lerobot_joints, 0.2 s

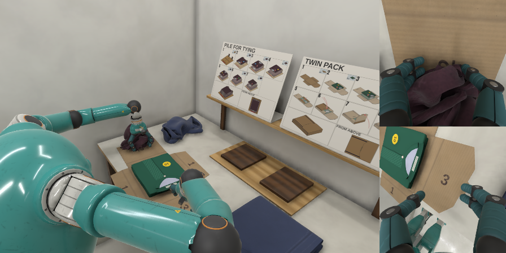R joints 59 98 -56 136 -97 39 -43, 394 -221 87, 30 45 -84, 25 -89 -38, 69, tips 0 -44 144, 12 43 145, -12 42 146. L joints 67 56 -39 80 -107 92 -164, 565 295 22, 2 -9 -100, -97 26 -4, 72, tips 0 45 145, 12 -44 147, -12 -44 147. Torso joints 440. Base. Camera -79 -715 757, 63 62 -47, 70 -72 -1
{"right_j1.pos": 59.2, "right_j2.pos": 98.2, "right_j3.pos": -55.6, "right_j4.pos": 136.5, "right_j5.pos": -96.7, "right_j6.pos": 38.9, "right_j7.pos": -43.0, "right_grip.pos": 55, "right_thumb_x.pos": 0.0, "right_thumb_y.pos": -43.6, "right_thumb_z.pos": 144.0, "right_index_x.pos": 11.5, "right_index_y.pos": 42.7, "right_index_z.pos": 145.5, "right_middle_x.pos": -11.5, "right_middle_y.pos": 42.1, "right_middle_z.pos": 145.6, "left_j1.pos": 66.7, "left_j2.pos": 55.8, "left_j3.pos": -39.0, "left_j4.pos": 80.0, "left_j5.pos": -107.2, "left_j6.pos": 92.1, "left_j7.pos": -164.2, "left_grip.pos": 57, "left_thumb_x.pos": 0.0, "left_thumb_y.pos": 45.3, "left_thumb_z.pos": 145.4, "left_index_x.pos": 11.5, "left_index_y.pos": -43.5, "left_index_z.pos": 146.7, "left_middle_x.pos": -11.5, "left_middle_y.pos": -43.8, "left_middle_z.pos": 146.7, "t1.pos": 439.8, "forward.pos": 0.0, "left.pos": 0.0, "turn_left.pos": 0.0}

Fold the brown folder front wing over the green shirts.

{"right_j1.pos": 56.5, "right_j2.pos": 100.5, "right_j3.pos": -55.1, "right_j4.pos": 138.8, "right_j5.pos": -102.1, "right_j6.pos": 34.8, "right_j7.pos": -30.2, "right_grip.pos": 55, "right_thumb_x.pos": 0.0, "right_thumb_y.pos": -43.6, "right_thumb_z.pos": 144.0, "right_index_x.pos": 11.5, "right_index_y.pos": 43.3, "right_index_z.pos": 145.5, "right_middle_x.pos": -11.5, "right_middle_y.pos": 42.6, "right_middle_z.pos": 145.6, "left_j1.pos": 66.7, "left_j2.pos": 55.8, "left_j3.pos": -39.0, "left_j4.pos": 80.0, "left_j5.pos": -107.2, "left_j6.pos": 92.1, "left_j7.pos": -164.2, "left_grip.pos": 57, "left_thumb_x.pos": 0.0, "left_thumb_y.pos": 45.2, "left_thumb_z.pos": 145.4, "left_index_x.pos": 11.5, "left_index_y.pos": -43.5, "left_index_z.pos": 146.7, "left_middle_x.pos": -11.5, "left_middle_y.pos": -44.4, "left_middle_z.pos": 146.7, "t1.pos": 439.8, "forward.pos": 0.0, "left.pos": 0.0, "turn_left.pos": 0.0}
